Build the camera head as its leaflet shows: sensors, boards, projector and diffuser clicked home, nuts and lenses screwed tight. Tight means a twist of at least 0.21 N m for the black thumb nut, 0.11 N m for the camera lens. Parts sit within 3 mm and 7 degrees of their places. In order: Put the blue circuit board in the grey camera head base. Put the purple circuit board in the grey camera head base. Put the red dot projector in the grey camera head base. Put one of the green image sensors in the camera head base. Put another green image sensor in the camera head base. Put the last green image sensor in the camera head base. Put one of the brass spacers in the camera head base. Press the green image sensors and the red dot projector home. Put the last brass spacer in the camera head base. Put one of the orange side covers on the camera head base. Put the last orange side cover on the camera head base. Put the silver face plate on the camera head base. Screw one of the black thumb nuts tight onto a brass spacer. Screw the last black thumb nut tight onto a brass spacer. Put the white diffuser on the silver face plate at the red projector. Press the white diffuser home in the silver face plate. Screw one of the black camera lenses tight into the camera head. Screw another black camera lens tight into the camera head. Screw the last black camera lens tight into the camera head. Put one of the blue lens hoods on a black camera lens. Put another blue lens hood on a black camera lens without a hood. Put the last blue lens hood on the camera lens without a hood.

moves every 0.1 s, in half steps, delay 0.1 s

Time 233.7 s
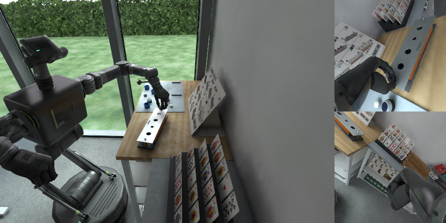C533 R397620338500600500600500499000t521544580i517548625m506543574r490540566l478539559e309602305 L485643483499600498440501580019t515472624i523437626m506437625r490457556l478458551e417604557

L502500499500536500500i498513496m500508498
L500500500500536500500e517498490
L500500500500536500500
L500500500500536500500
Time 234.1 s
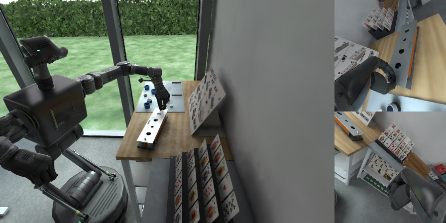C533 R397620338500600500600500499000t521544580i517548625m506543574r490540566l478539559e309602305 L485643483499600498462501592019t515472624i523437626m506437625r490457556l478458551e420604556

L500500500500534500500
L500500500500534500500
L500500500500536500500
L500500500500536500500
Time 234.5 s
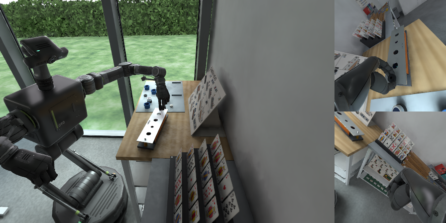C533 R397620338500600500600500499000t521544580i517548625m506543574r490540566l478539559e309602305 L485643483498600498485501599019t515472624i523437626m506437625r490457556l478458551e424604553

L500500500500536500500e523496483
L500500500500536500500
L502500499502536499500
L502500499502536499500
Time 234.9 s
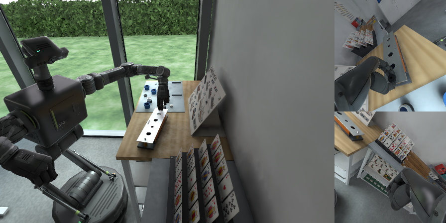C533 R398620338500600500600500499000t521544580i517548625m506543574r490540566l478539559e309602305 L485643483498600499510501599019t515472624i523437626m506437625r490457556l478458551e428604549

L500500500500536500500
L500500500500534500500
L500500500500534500500
L500500500500536500500
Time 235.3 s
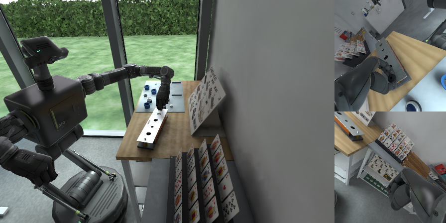C533 R398620338500600500600500499000t521544580i517548625m506543574r490540566l478539559e309602305 L485643483498600499534501594019t515472624i523437626m506437625r490457556l478458551e433605545

L500500500501536502500
L500500500503536501500
L500500500502534499500
L500500500500534500500
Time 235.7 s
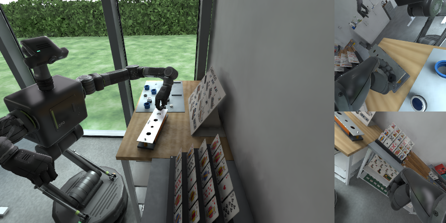C533 R398620338500600500600500499000t521544580i517548625m506543574r490540566l478539559e309602305 L485643483498600500556501583019t515472624i523437626m506437625r490457556l478458551e438605539

L500500500500536500500e522494472
L500500500500536500500
L500500500502534499500
L500500500502522499500
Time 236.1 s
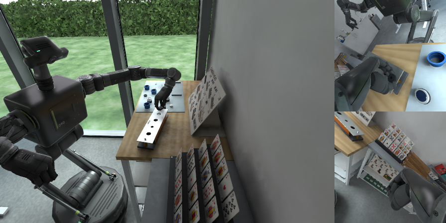C533 R398620338500600500600500499000t521544580i517548625m506543574r490540566l478539559e309602305 L485643483498600500574501567019t515472624i523437626m506437625r490457556l478458551e442605534

hold
L500500500t500478492m500508496
hold
hold
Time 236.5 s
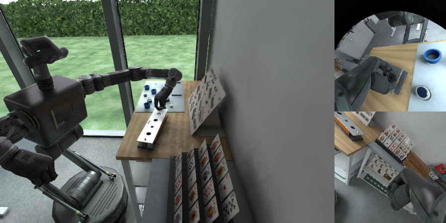C533 R398620338500600500600500499000t521544580i517548625m506543574r490540566l478539559e309602305 L485644483498600501577501564019t515471624i523437626m506437625r490457556l478458551e443605533

L500498500499498498500t500489497i499507498m500504498
L500498500498494496500t501500500i500501500m500501500
L500498500498482496500t500501500i500499500m500499500
L500498500499468498500t500501500i499499500m500499500
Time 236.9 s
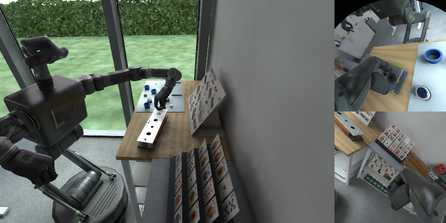C533 R398620338500600500600500499000t521544580i517548625m506543574r490540566l478539559e309602305 L485643483500600500574500567023t515473624i524436626m506436625r490457556l478458551e442605535

L500498500499438498500t500502500i499498500m500498500
L500498500499408498500t500502500i499498500m500498500
L497498503500392500500t501506500i500492499m500494500r500502503l501502502e428492574
L496496502500388500500t500505500i500494499r500503504l500501503
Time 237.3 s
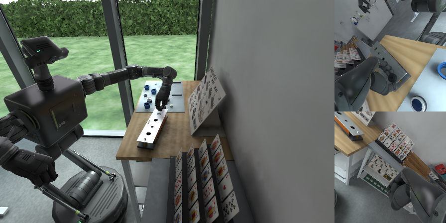C533 R398620338500600500600500499000t521544580i517548625m506543574r490540566l478539559e309602305 L485644483500600501528499596029t515476624i523432626m507432625r490458557l478458551e432605546

L496498502499388498500t500502500i501497499r500502506l501502505
L497498499497388499500l500501504
L498498501497394499500t500499500
L499498498499400498500r500500502l500500502
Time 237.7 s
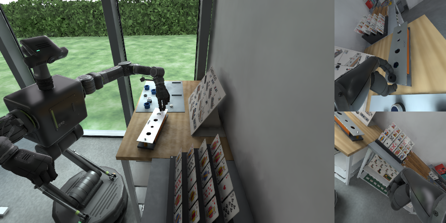C533 R397620338500600500600500499000t521544580i517548625m506543574r490540566l478539559e309602305 L485644483499600501454499589035t515478624i524429625m507429625r490460563l478460557e419603556

L499498498499404498500r500500502
L499496498499402498500r500500502l500500502
L500496500499400498500r500500502
L502498499500400500500l501500501
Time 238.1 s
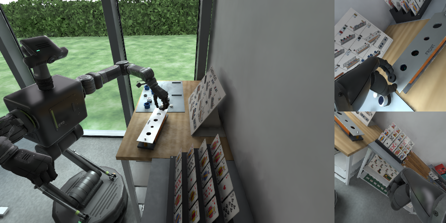C533 R397620338500600500600500499000t521544580i517548625m506543574r490540566l478539559e309602305 L485643483500600500409500541034t515478624i524429625m507429625r490460565l478460559e417603557

L502500499500394500500e556496464
L502500499500390500500l501501501
L502498499500390500500
L499498498501390502500
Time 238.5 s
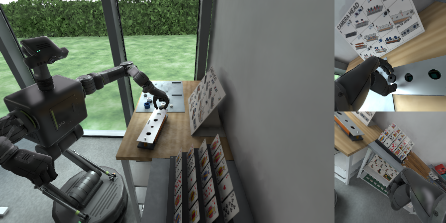C533 R398620338500600500600500499000t521544580i517548625m506543574r490540566l478539559e309602305 L485643483500600499405500470034t515478624i524429625m507429625r490460566l479461560e429603548

L498498501503404501500e572496426
L498498501503442501500
hold
hold
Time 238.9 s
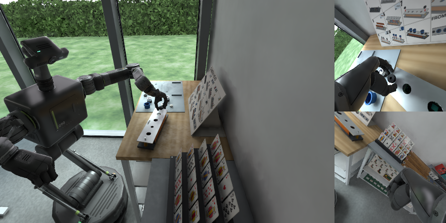C533 R398620338500600500600500499000t521544580i517548625m506543574r490540566l478539559e309602305 L485643482501600500427500432034t515478624i524429625m507429625r490460566l479461560e438602539

hold
hold
hold
L500498500500504500500t500496500i500504500m500504500
L500498500500508500500t500490500i500509500m500510500
